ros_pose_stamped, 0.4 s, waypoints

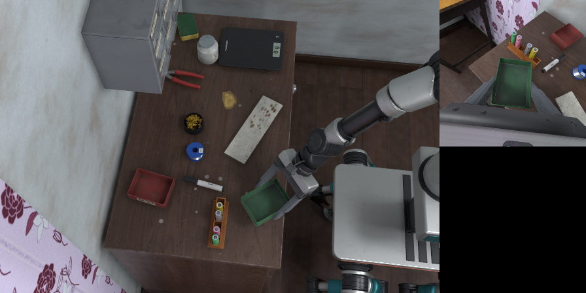R 521 117 71, 45 33 -83, 60 -80 0, 90. Camera 577 608 1425, 7 -43 -90, -99 -12 -2
pose: {position: {x: 0.5214, y: 0.1167, z: 0.0711}, orientation: {x: -0.908, y: -0.300, z: -0.277, w: 0.089}}
gripper: {position: 0.0898}

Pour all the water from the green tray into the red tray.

pose: {position: {x: 0.5214, y: 0.1162, z: 0.0788}, orientation: {x: -0.909, y: -0.299, z: -0.277, w: 0.089}}
gripper: {position: 0.0839}
